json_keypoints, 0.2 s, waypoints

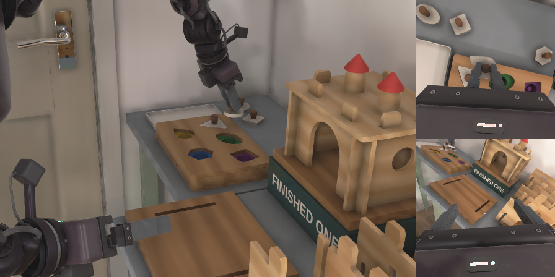R 391 -86 188, 44 85 -30, 85 -29 43, 110. L 406 580 101, 30 27 -91, 68 -74 1, 17. Base. Camera 631 -692 629, -20 88 -43, 97 22 1
{"right": {"points": [338.4, -187.4, 223.6, 335.7, -66.6, 160.1, 446.8, -104.9, 215.6]}, "left": {"points": [370.2, 547.8, 211.0, 418.9, 566.5, 101.3, 394.1, 593.7, 101.1]}, "base": [0.0, 0.0, 0.000]}

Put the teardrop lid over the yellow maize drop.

{"right": {"points": [337.9, -187.6, 223.5, 335.3, -66.8, 160.1, 446.4, -105.2, 215.6]}, "left": {"points": [336.5, 508.9, 212.6, 375.8, 540.3, 102.5, 348.6, 557.6, 102.5]}, "base": [-0.1, 0.0, 0.000]}
